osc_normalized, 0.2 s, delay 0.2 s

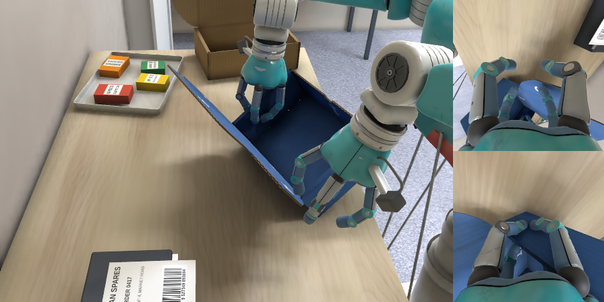R 460 -187 67, 11 3 -99, -85 52 -8, 11, tips 0 -12 123, 12 0 122, 0 12 122, -12 0 123. L 467 137 132, 31 -13 -94, 72 67 15, 55, tips 0 34 123, 34 0 123, 0 -34 123, -34 0 123. Base. Camera 698 552 573, -18 -77 -61, -97 23 0

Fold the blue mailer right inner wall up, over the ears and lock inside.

[-0.004, -0.002, 0.000, 0.000, 0.000, 0.000, 1.00, 0.000, 0.000, 0.000, 0.000, 0.000, 0.000, 0.000, 0.000, 0.000, 0.000, 0.000, 0.000, 0.000, 0.000, 0.000, 0.000, 0.000, 0.000, 0.13, 0.000, 0.000, 0.000, 0.000, 0.000, 0.000, 0.000, 0.000, 0.000, 0.000, 0.000, 0.000, 0.000, 0.000, 0.000]
